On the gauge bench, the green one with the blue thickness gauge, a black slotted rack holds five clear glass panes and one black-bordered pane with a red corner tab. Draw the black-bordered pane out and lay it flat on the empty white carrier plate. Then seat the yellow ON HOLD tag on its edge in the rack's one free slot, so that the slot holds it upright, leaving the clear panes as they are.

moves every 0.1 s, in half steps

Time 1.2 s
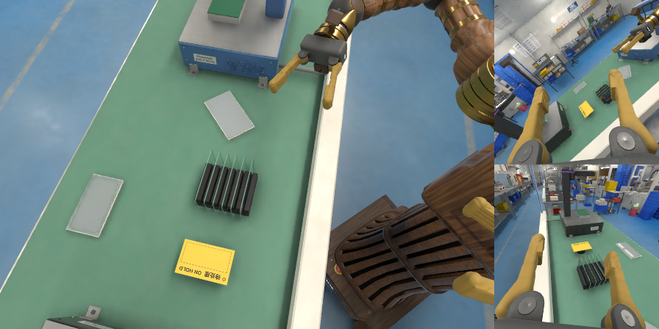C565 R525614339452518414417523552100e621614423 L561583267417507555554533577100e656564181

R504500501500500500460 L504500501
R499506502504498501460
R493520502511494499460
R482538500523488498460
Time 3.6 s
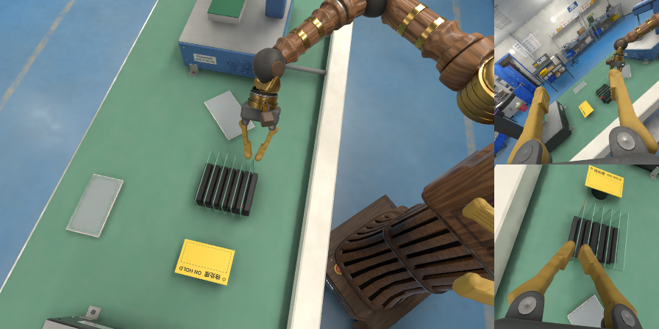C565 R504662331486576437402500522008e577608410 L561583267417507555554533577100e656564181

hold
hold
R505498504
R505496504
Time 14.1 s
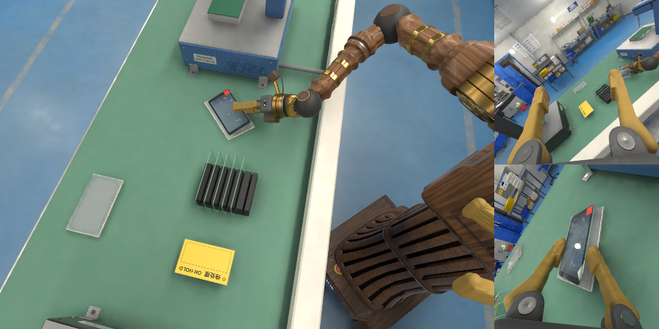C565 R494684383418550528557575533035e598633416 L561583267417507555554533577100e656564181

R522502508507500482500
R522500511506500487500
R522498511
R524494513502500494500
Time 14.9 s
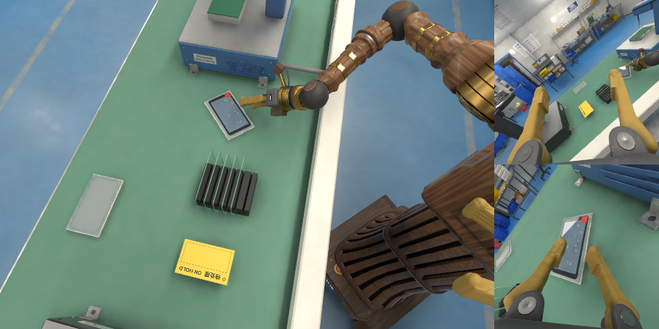C565 R500680386422555531563569536035e603632418 L561583267417507555554533577100e656564181

hold
hold
R504488493506496500500
R503474484514490499500
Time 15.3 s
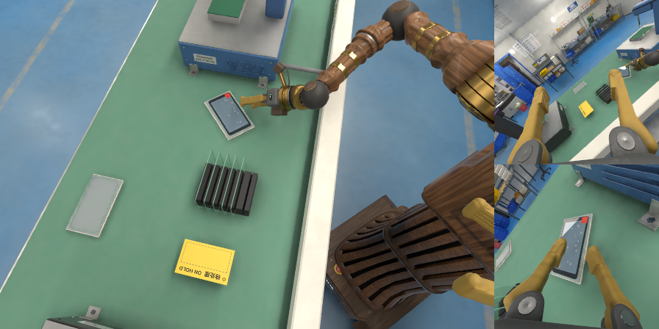C565 R500679386422555531563568538035e603632418 L561583267417507555554533577100e656564181

R504456474526484501500
R505446467533480502500
R504438461537476503500
R504438459537476503540
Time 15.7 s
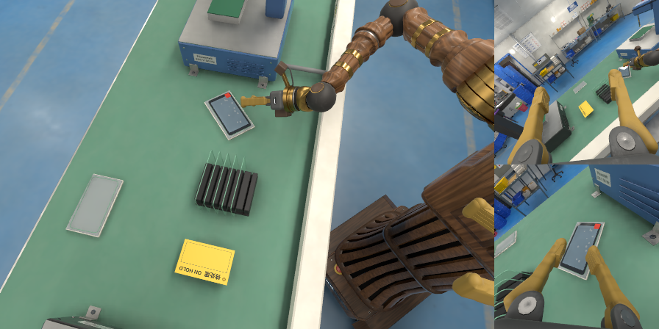C565 R500670380418548531556559558035e600629418 L561583267417507555554533577100e656564181

R503442454538474502540
R502448452540476503540
R504458450540476503540
R503468447540476503534
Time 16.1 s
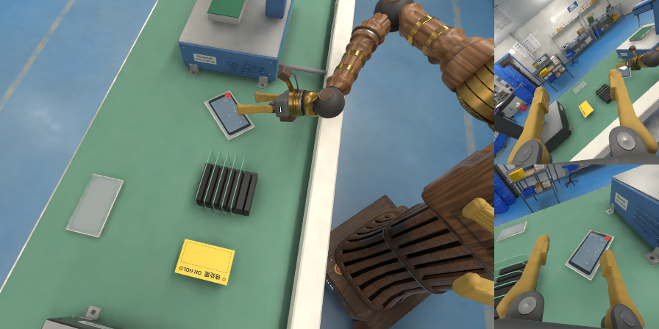C565 R500662371413539529545544578095e595625418 L561583267417507555554533577100e656564181

R505478446538474502500
R503484442538474502500
R504488440540474503500
R506488439540474503500
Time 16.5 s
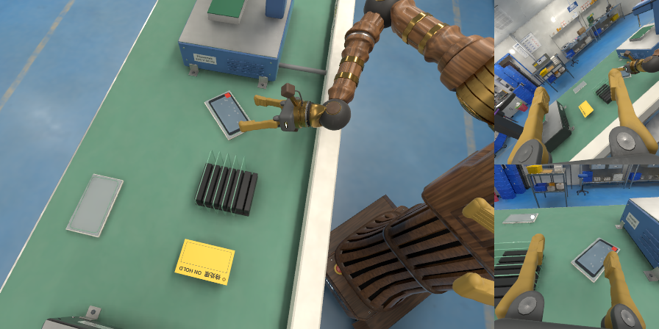C565 R500659361408531524532524592100e587620415 L561583267417507555554533577100e656564181

R506488439540476503500
R504488440537476503500
R504490440538476502500
R504490440538474502500
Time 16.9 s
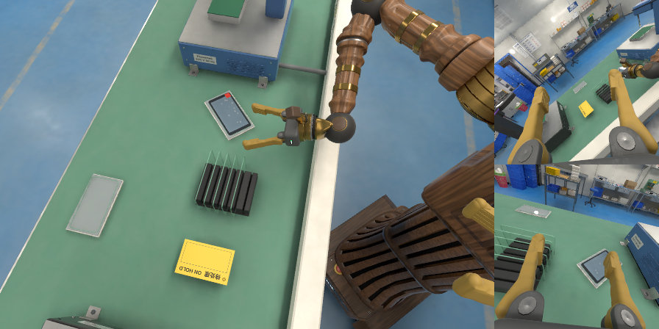C565 R501657350405525517518501598100e577615410 L561583267417507555554533577100e656564181

R504490440540474503500
R504490440540474503500
R504490440540476503500
R506490439540476503500
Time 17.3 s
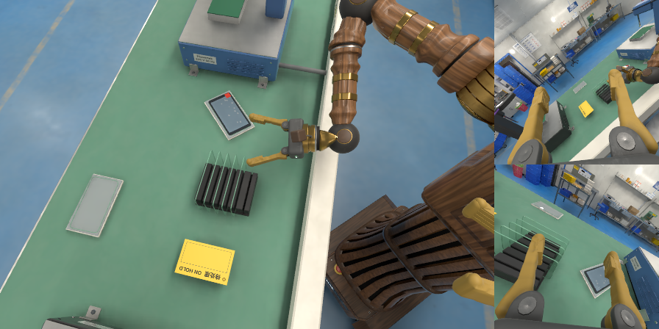C565 R501656340403521509505481598100e568609403 L561583267417507555554533577100e656564181

R506490439540476503500
R506490439540474503500
R504492440540474503500
R504494440540474503500
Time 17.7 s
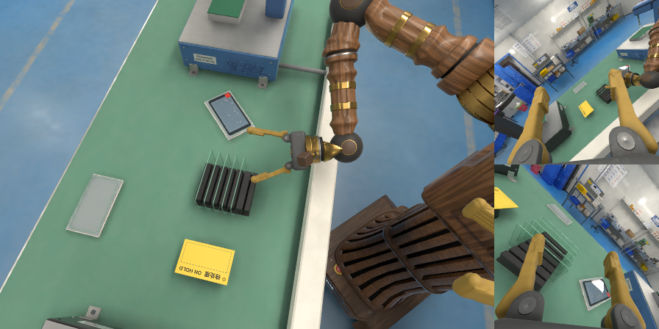C565 R502655328402518498490455589100e560604395 L561583267417507555554533577100e656564181

R504498437540476503500e448470431
R504502437538476502500
R505506436538476502500
R507510437540474503500
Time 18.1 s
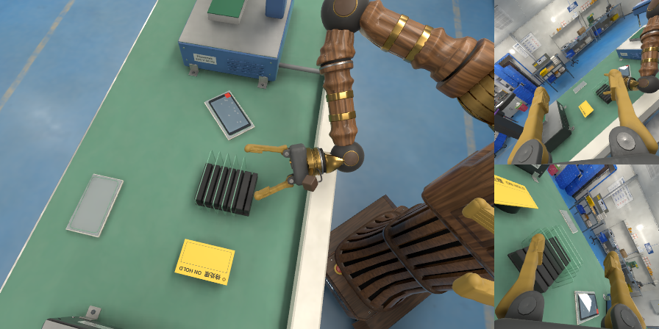C565 R502655318402518489480438576100e554600386 L561583267417507555554533577100e656564181

R507512437540474503500
R505516436540474503500
R505518436540476503500
R505518436540476503500
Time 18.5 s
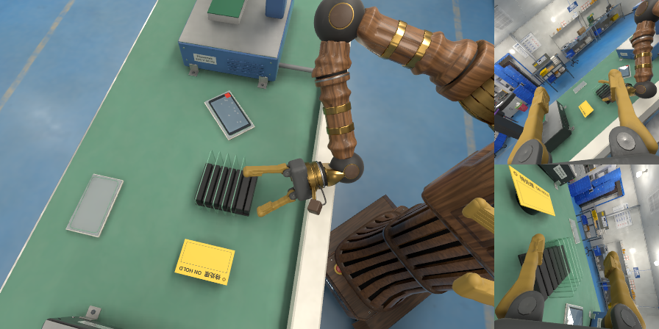C565 R502658305405520478471420552100e548596375 L561583267417507555554533577100e656564181

R507518437541476501500
R508518436541474501500
R507518437540476503500
R505520436538476502500
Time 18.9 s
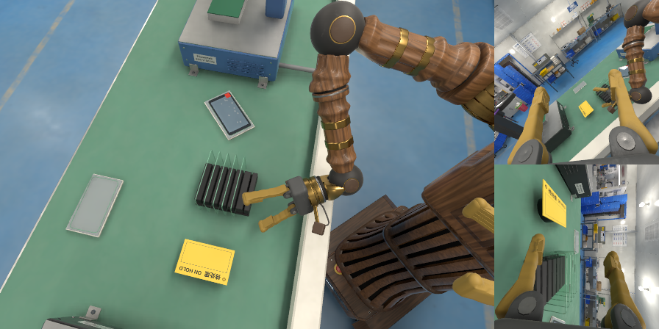C565 R503661295408525471467410529100e545592363 L561583267417507555554533577100e656564181

R505520436538476502500
R503522436538476502500
R487532439533478502500
R471544445526484501500
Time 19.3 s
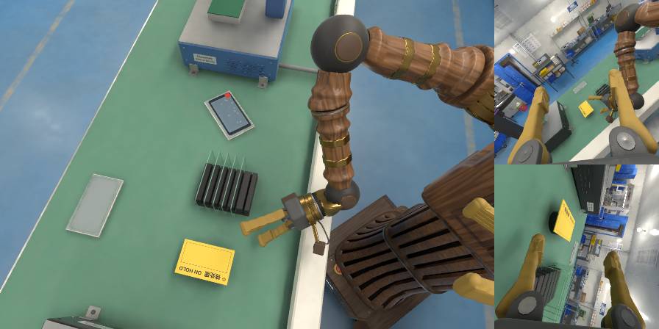C565 R502667282412531464466406502100e543589351 L561583267417507555554533577100e656564181

R462546459516490500500
R464538474
R478524489
hold
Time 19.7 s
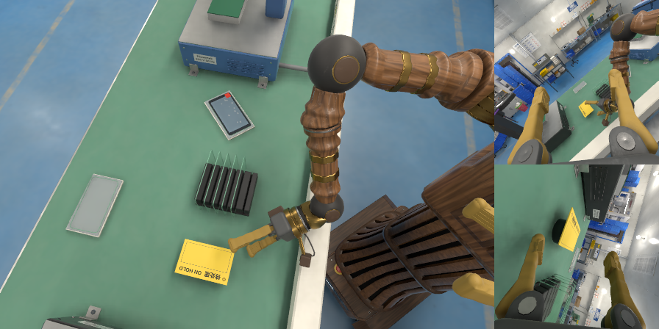C565 R496673277413533463466406496100e542592343 L561583267417507555554533577100e656564181

hold
hold
hold
hold
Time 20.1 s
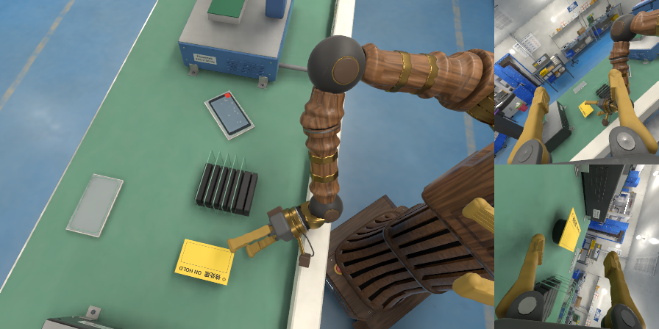C565 R496673277413533463466406496100e542593343 L561583267417507555554533577100e656564181

hold
R502498504
hold
hold
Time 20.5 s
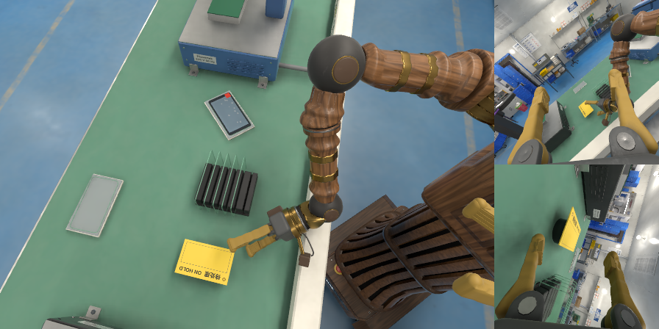C565 R496673277413533463466406496100e542593344 L561583267417507555554533577100e656564181

R503498503
hold
hold
R487502497
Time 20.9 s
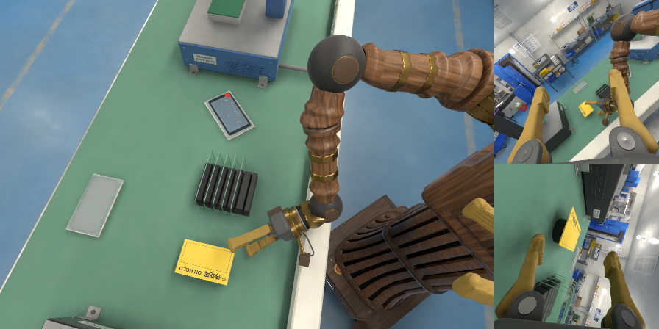C565 R496673277413533463466406496100e542593344 L561583267417507555554533577100e656564181

R472506489
R459510483
R456508480
R459504483
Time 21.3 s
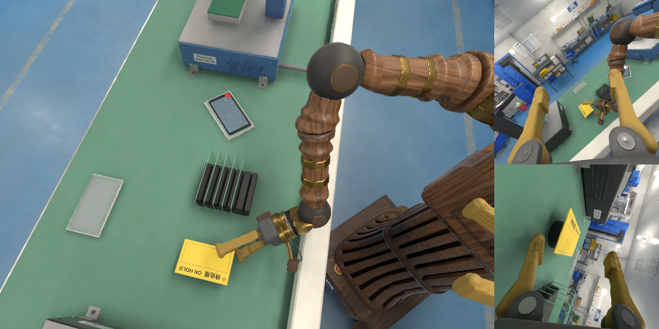C565 R488675274413533463466406496100e542594341 L561583267417507555554533577100e656564181

R466498487
R480498493
hold
hold
